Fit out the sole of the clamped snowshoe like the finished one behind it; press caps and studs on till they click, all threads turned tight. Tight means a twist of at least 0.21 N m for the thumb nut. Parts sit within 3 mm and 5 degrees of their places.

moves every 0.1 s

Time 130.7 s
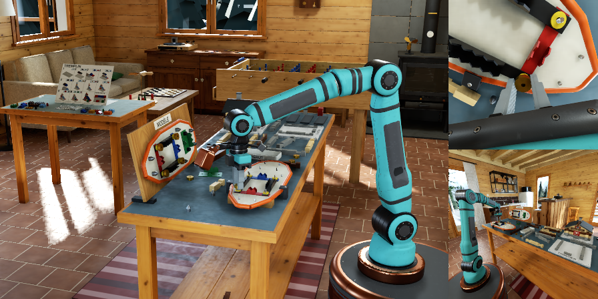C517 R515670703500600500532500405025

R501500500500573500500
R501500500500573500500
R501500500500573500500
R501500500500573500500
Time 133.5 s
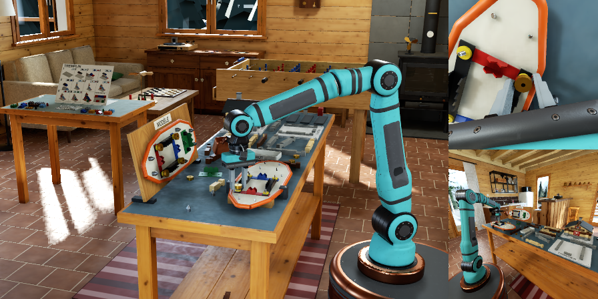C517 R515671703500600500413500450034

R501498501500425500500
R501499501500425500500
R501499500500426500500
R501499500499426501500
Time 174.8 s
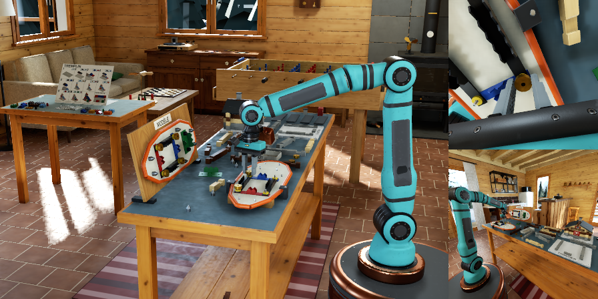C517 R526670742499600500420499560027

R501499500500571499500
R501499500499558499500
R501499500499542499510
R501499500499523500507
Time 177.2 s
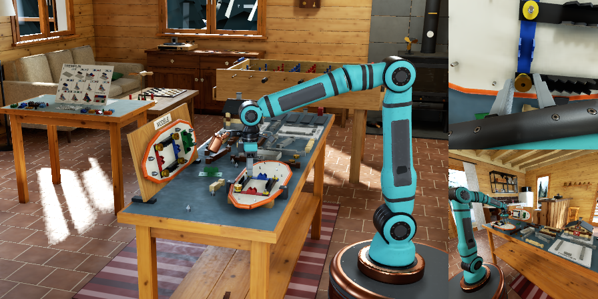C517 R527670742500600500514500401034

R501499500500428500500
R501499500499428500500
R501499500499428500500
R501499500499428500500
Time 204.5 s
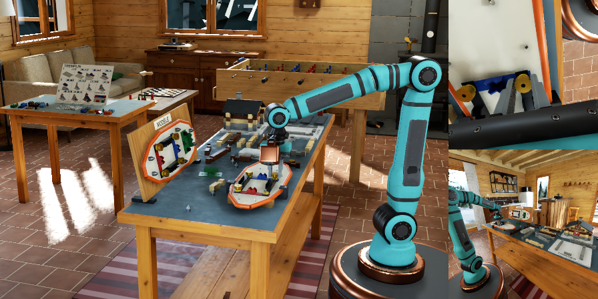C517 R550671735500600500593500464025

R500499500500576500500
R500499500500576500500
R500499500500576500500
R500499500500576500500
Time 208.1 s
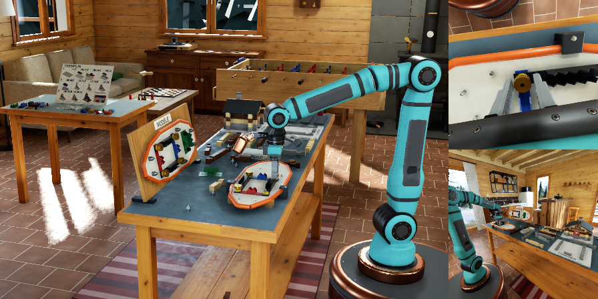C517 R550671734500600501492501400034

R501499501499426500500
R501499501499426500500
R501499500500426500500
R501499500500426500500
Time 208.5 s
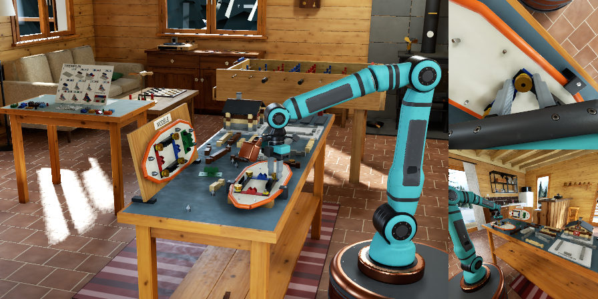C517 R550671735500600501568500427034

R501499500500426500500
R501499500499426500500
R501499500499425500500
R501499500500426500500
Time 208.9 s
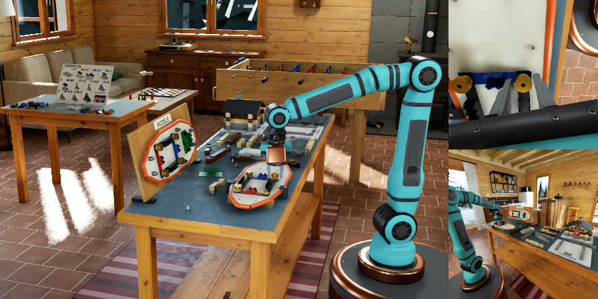C517 R550671735500600500600500501034

R500499500500439500500
R500499500500457500466
R500499500500476499500
hold
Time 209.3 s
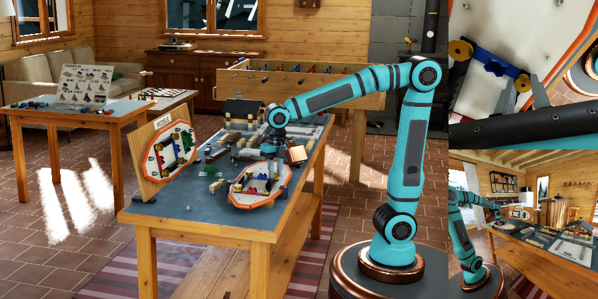C517 R550671735500600500589500546025

hold
hold
hold
R500499500500524500500
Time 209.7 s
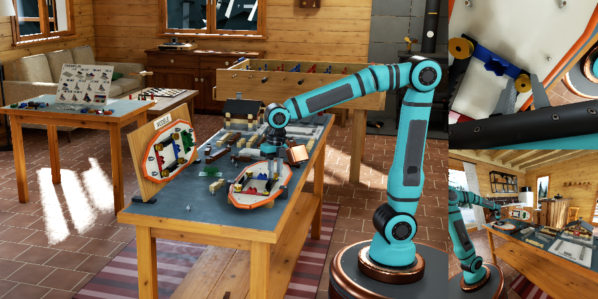C517 R550671735500600500587500549025

R500499500500547500500
R500499500500566500500
R500499500500573500500
R500499500500575500500
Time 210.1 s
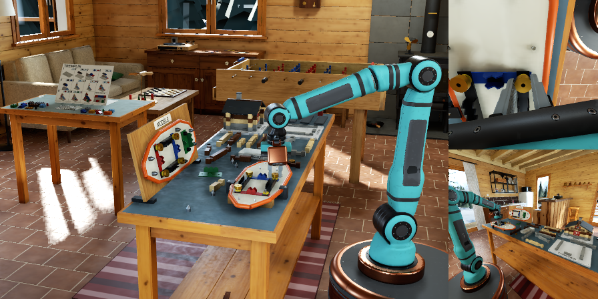C517 R550671735500600500599500483025

R500499500500576500500
R500499500500576500500
R500499500500576500500
R500499500500575500500
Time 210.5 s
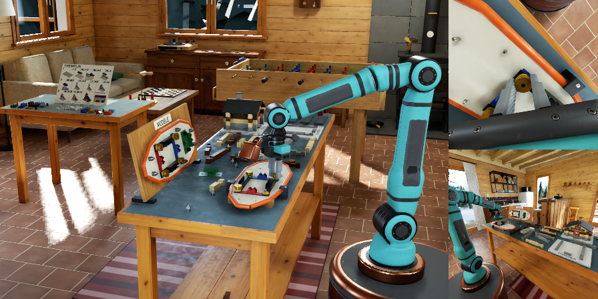C517 R550671735500600500554500416025

R500499500500575500500
R500499500500576500500
R500499500500576500500
R500499500500576500500
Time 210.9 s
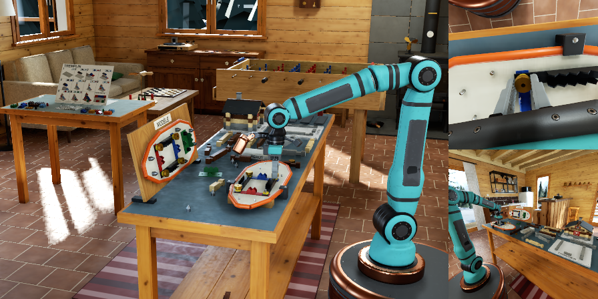C517 R550671735500600500474500403025

R500499500500576500500
R500499500500576500500
R500499500500576500500
R500499500500576500500
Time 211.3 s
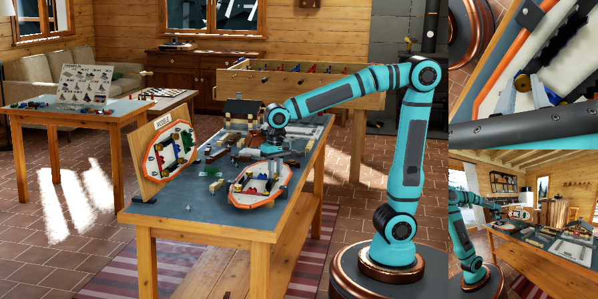C517 R550671735500600500411500454025

R500499500500576500500
R500499500500576500500
R500499500500575500500
R500499500500575500500
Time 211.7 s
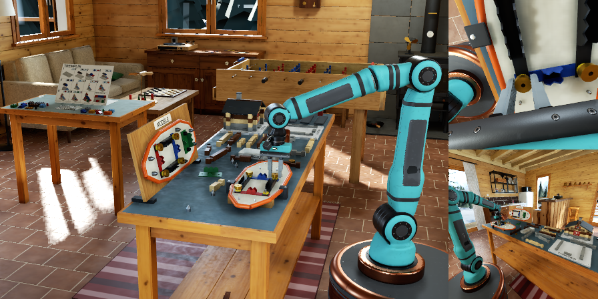C517 R550671735500600500406500535025

R500499500500575500500
R500499500500574500500
R500499500500561500500
R500499500500543500510
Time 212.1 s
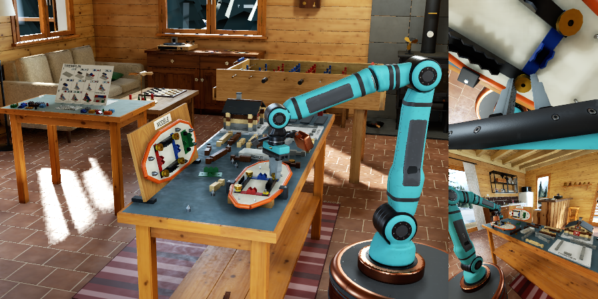C517 R550671735500600500450500587025

R500499500500524500509
hold
hold
R501498500500499500500
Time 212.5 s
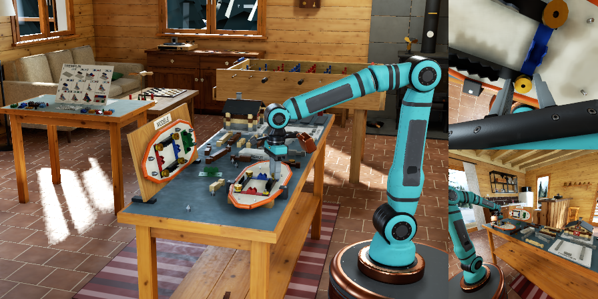C517 R550671735500600500469500595034

R501499500500479500500
R501499500500457500500
R501499500500438500500
R501499500500429500500
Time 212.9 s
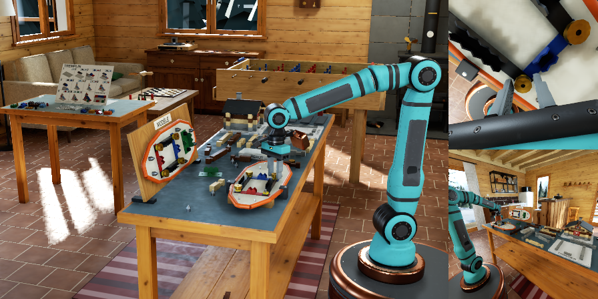C517 R550671735500600500430500572034

R501499500500426500500
R501499500500425500500
R501499500500425501500
R501499500500426501500
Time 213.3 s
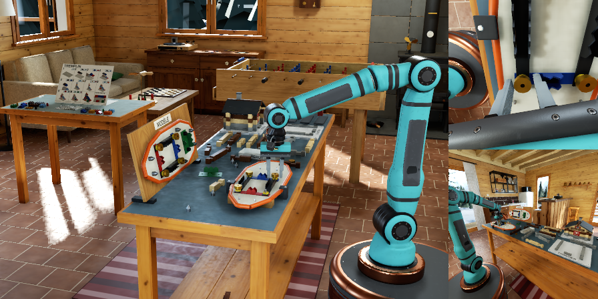C517 R550671735501600500400501507034

R501499500500426501500
R501499500500426501500
R501499500500425500500
R501499500500425500500
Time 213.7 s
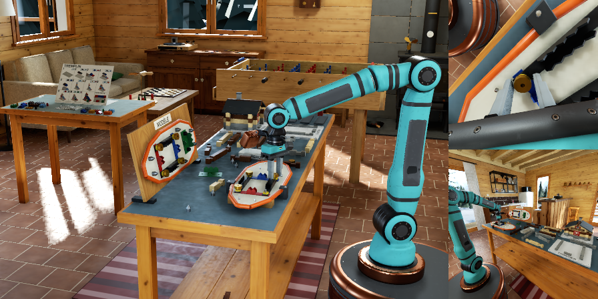C517 R550671735500600500428500431034

R501499500500425500500
R501499500500426501500
R501499500500426501500
R501498500500426501500
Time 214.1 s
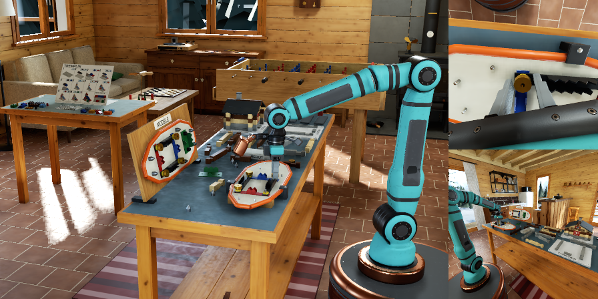C517 R550671734500600501513501401034

R501498500500426500500
R501499501500426500500
R501499501500426500500
R501499501500425500500
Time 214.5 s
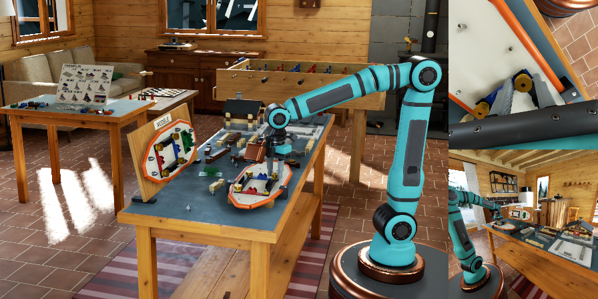C517 R550671735499600501582501442034

R501499500500425499500
R500499500500425499500
R500499500500427499500
R500499500500440499500
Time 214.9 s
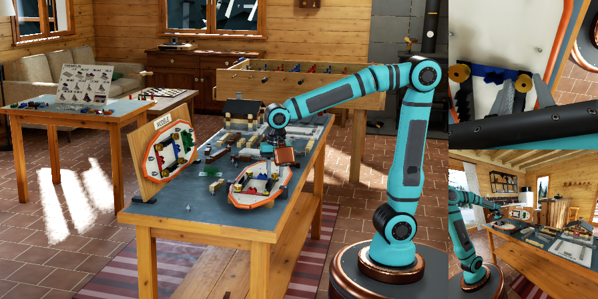C517 R550671735500600501599500512034

R501499500500457500466
R501499500500476500500
hold
hold
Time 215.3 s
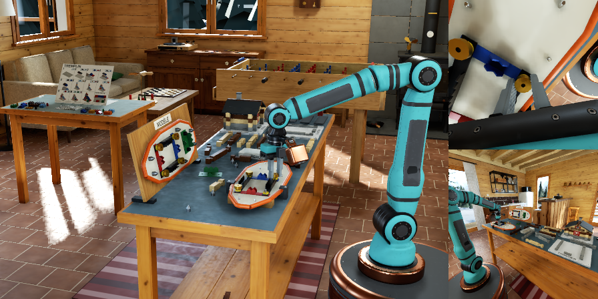C517 R550671735500600500587500549025

hold
hold
R500499500500523500500
R500499500500546500500
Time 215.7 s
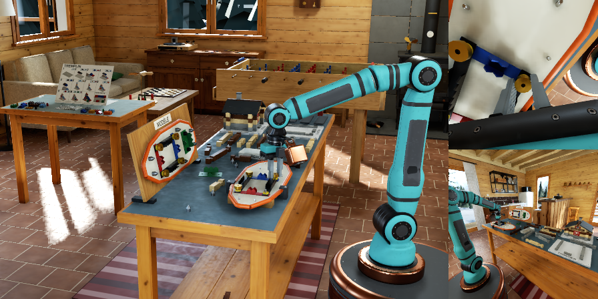C517 R550671735500600500592500540025

R500499500500565500500
R500499500499572500500
R500499500499574500500
R500499500500575500500
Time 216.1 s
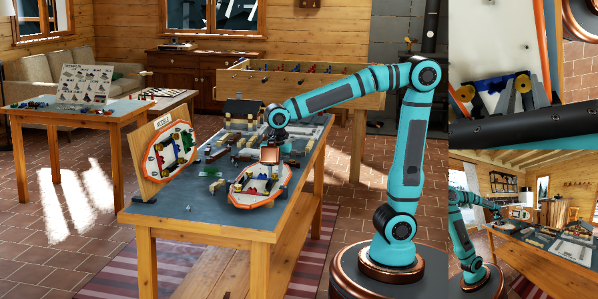C517 R550671735500600500593500464025

R500499500500575500500
R500499500500575501500
R500499500500575501500
R500499500500575501500
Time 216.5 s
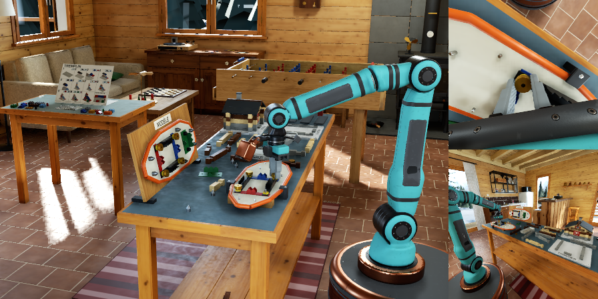C517 R550671735500600500546500411025

R500499500500575501500
R500499500500575501500
R500499500500575500500
R500499500500575500500
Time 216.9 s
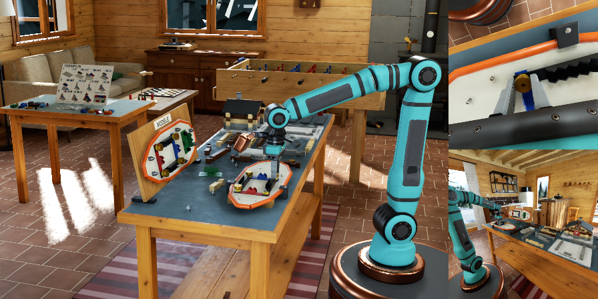C517 R550671735500600500457500410025

R500499500500575500500
R500499500500574500500
R500499500500568500500
R500499500500560500500
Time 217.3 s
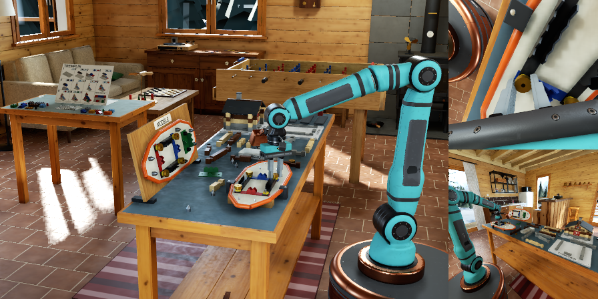C517 R550671735500600500406500467025

R500499500500551500500
R500499500500544500500
R500499500500538500500
R500499500500533500500
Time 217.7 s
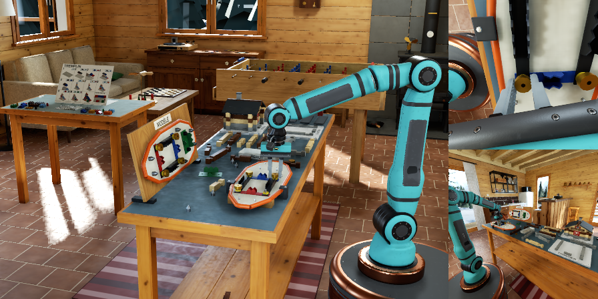C517 R550671735500600500401500515025

R500499500500530500500
R500499500500528500500
R500499500500526500500
R500499500500523500500
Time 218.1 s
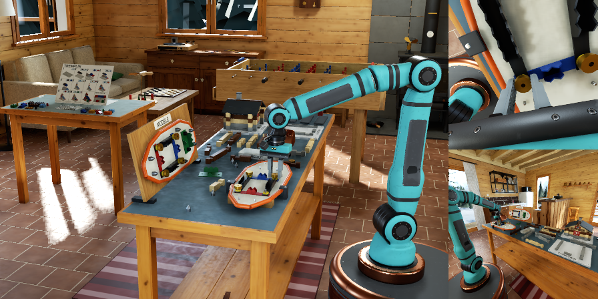C517 R550671735500600500409500542025

R500499500500517500500
hold
R501499500500497500500
hold
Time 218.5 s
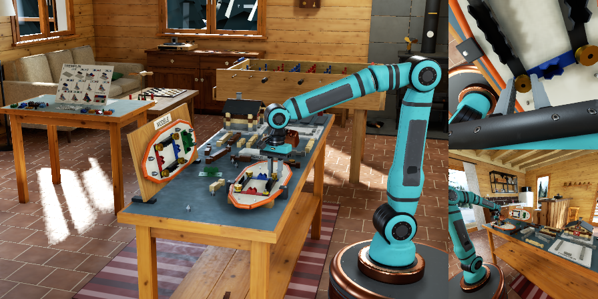C517 R550671735500600500413500550025

hold
hold
hold
R501499500500498500511
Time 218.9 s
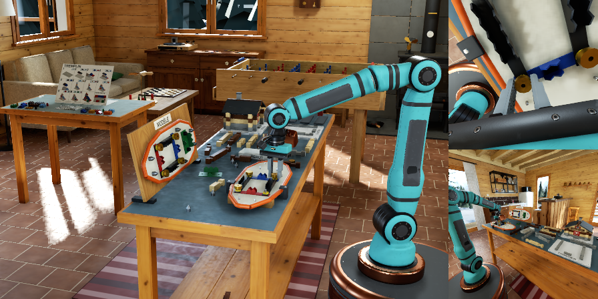C517 R550671735500600500412500547025

hold
hold
hold
R501495501
R501484501
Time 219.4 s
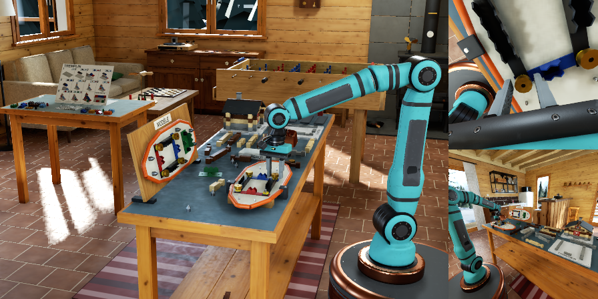C517 R550671735500600500411500546036

R503474507500496500500
R508471520500487500500
R513475537500475501500
R518484553500462500500
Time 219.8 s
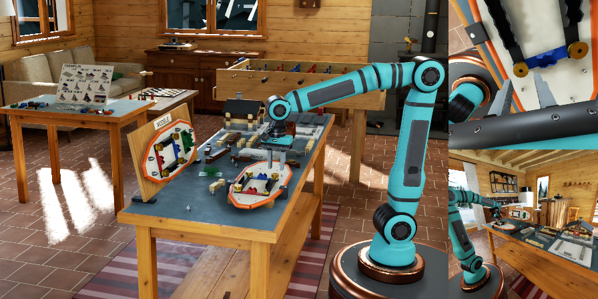C517 R552663740500600500407500536036

R520491562500453500500
R522496566501447500500
R522498566501444501500
R522499565501443501500
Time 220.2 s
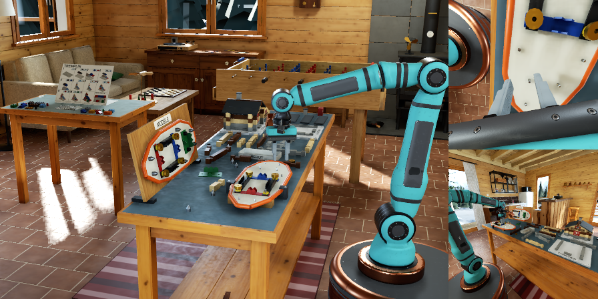C517 R558661760500600499402500482036

R521499563501443501500
R521499562501443500500
R521499562501443500500
R521500563501443500500
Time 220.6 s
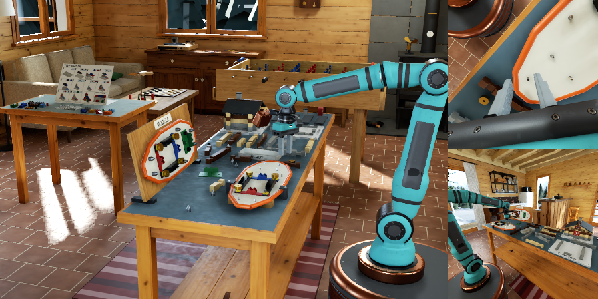C517 R564661777500600499426500432036

R521500564501443500500
R522502565501443500500
R522506565501445500500
R520514559501450500500
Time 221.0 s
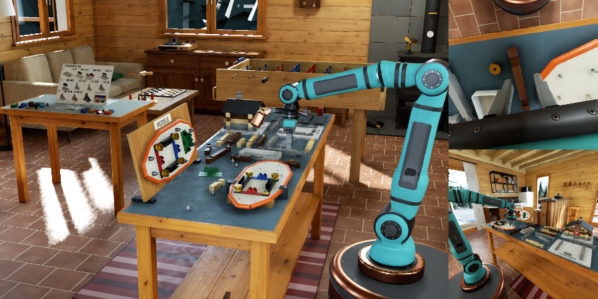C517 R571662800500600500488500401036

R517522549501456500500
R512526532500466500500
R507526518500475500500
R503518508500485500500
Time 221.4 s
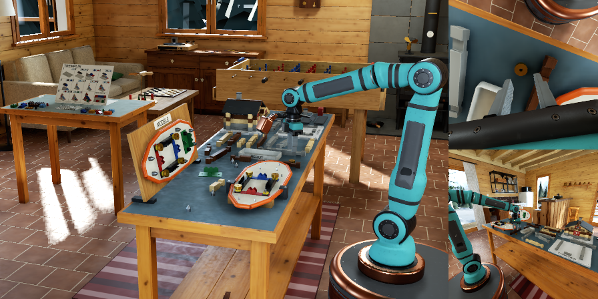C517 R575669813500600500528500404036

hold
hold
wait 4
R501499499
R501498498
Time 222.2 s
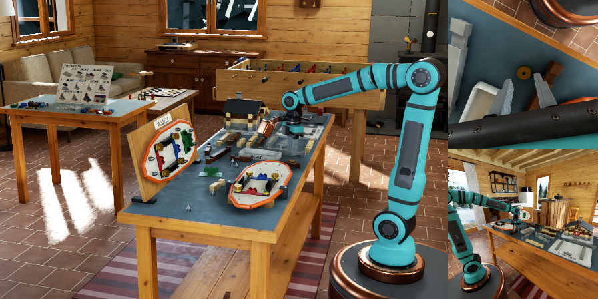C517 R575672814500600500537500407036

hold
hold
hold
R501501500
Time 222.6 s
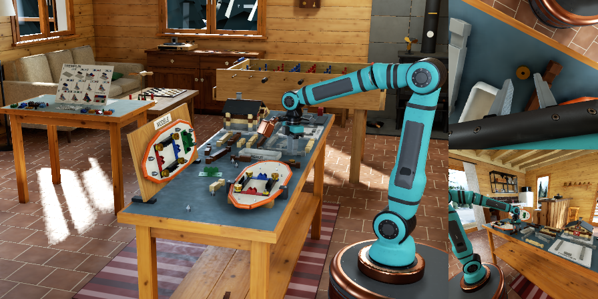C517 R575672814500600500537500407036

R502510500
R502521500
R502527499
R501526499
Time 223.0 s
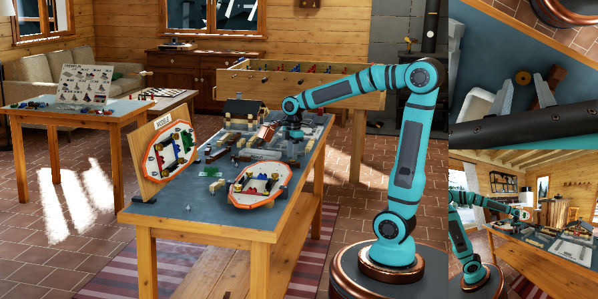C517 R575677814500600500537500407036

R501519499
R501510500
hold
hold
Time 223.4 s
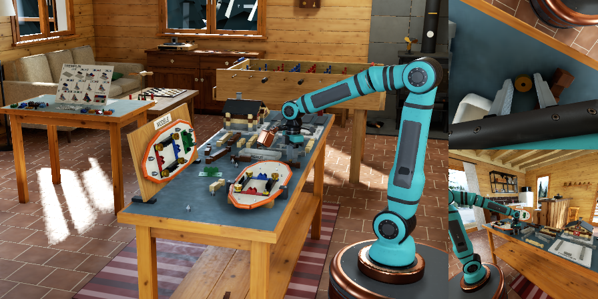C517 R575682814500600500537500407036

R501499499
R501499499501501500464
hold
hold
hold
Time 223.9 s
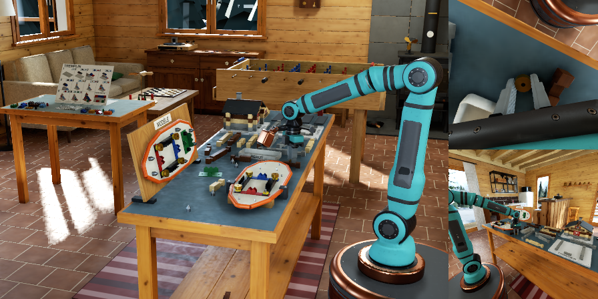C517 R575682814500600500536500407025

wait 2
R501485499500499500500
R501470498500497500500
R499454494500489500500
R497446488500479500500
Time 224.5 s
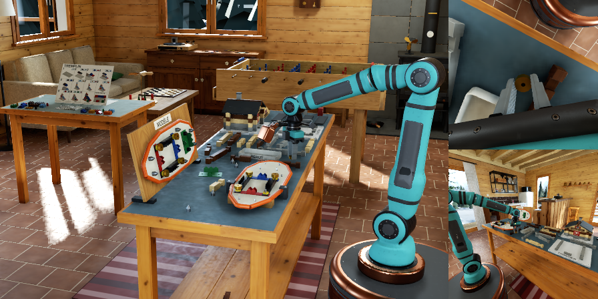C517 R575675813500600501539500408025

R494449477500472500500
R491456467500468500500
R487469454499465500500
R483481443499460500500
